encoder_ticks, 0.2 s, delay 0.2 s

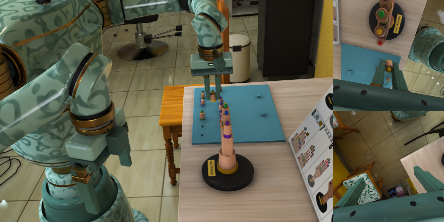R joints 93 69 -64 111 149 -141 97, 440 -363 1044, 0 0 -100, 0 100 0, 110. L joints 101 30 -90 99 -124 109 -39, 498 113 958, 1 -1 -100, -96 -28 -1, 16. Torso joints 281. Base. Camera 741 -744 1463, -36 77 -52, 93 36 -11
3107,2830,1319,3308,3747,447,3148,110,3198,2393,1020,3177,637,3283,1599,16,281,0,0,2048

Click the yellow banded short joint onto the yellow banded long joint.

3108,2830,1319,3308,3747,447,3149,110,3260,2269,1020,2993,675,3324,1527,0,280,0,0,2048
